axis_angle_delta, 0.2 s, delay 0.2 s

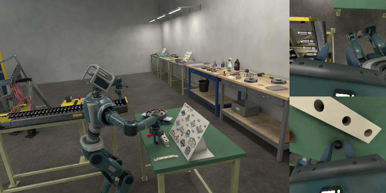R 344 -405 13, 0 0 -100, 34 -94 0, 35. L 342 297 202, 0 -1 -100, -50 -86 1, 50. Base. Camera -357 -1586 819, 45 85 -29, 87 -49 -8

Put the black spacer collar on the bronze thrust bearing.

right position: -0.1 0.1 0.1; rotation: 0.13 -0.54 -0.83 0.1; gripper: 0.0
left position: 0.0 0.0 0.0
base: 0.0 0.0 0.0
